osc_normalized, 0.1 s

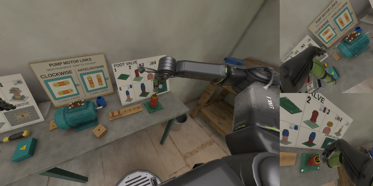R 490 -260 170, 0 0 -100, 91 -41 0, 4, tips 15 36 124, 24 56 126, 6 54 125, -10 43 56, -22 42 51. L 407 371 260, 0 0 -100, -100 0 0, 96, tips 15 12 123, 21 -106 124, 4 -106 125, -13 -107 122, -28 -104 102. Base. Head -18 43. Camera 100 -25 539, 70 -23 -68, -31 -95 0

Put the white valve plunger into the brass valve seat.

[0.000, 0.002, -0.013, 0.000, 0.000, 0.000, 1.00, 0.000, 0.000, 0.000, 0.000, 0.000, 0.000, 0.000, 0.000, 0.000, 0.000, 0.000, 0.000, 0.000, 0.000, 0.000, 0.000, 0.000, 0.000, 0.000, 0.000, 0.000, -1.00, 0.000, 0.000, 0.000, 0.000, 0.000, 0.000, 0.000, 0.000, 0.000, 0.000, 0.000, 0.000, 0.000, 0.000, 0.000, 0.000, 0.000, 0.000, 0.000, 0.000]
